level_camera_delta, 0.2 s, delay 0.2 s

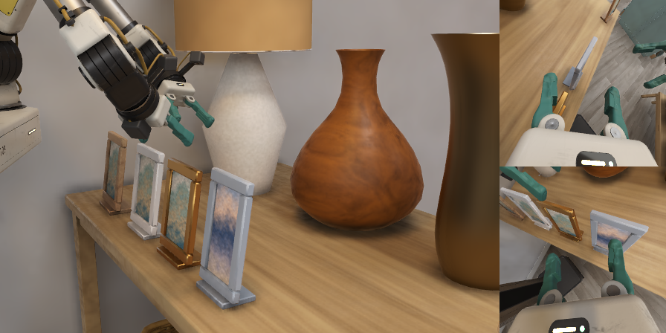R -146 171 933, 29 67 68, 92 0 -39, 72. L -116 167 1097, 50 59 -63, -69 -17 -71, 72. Camera 481, 0 23 97, 100 1 0

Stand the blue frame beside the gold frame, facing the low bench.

done
